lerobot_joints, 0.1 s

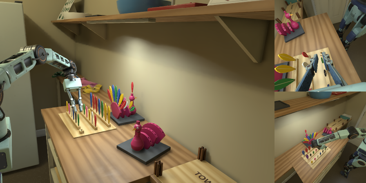R joints -59 72 -11 42 -14 99 142, 430 384 986, 2 -64 -77, -100 -3 0, 20. Torso joints 448. Base. Camera 144 -807 1436, 47 84 -27, 87 -48 3
{"j1.pos": -58.6, "j2.pos": 71.6, "j3.pos": -10.5, "j4.pos": 41.6, "j5.pos": -13.9, "j6.pos": 98.7, "j7.pos": 142.5, "grip.pos": 14, "t1.pos": 447.6, "forward.pos": 0.0, "left.pos": 0.0, "turn_left.pos": 0.0}

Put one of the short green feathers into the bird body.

{"j1.pos": -59.0, "j2.pos": 74.0, "j3.pos": -10.7, "j4.pos": 41.3, "j5.pos": -14.0, "j6.pos": 96.8, "j7.pos": 143.3, "grip.pos": 14, "t1.pos": 447.5, "forward.pos": 0.0, "left.pos": 0.0, "turn_left.pos": 0.0}
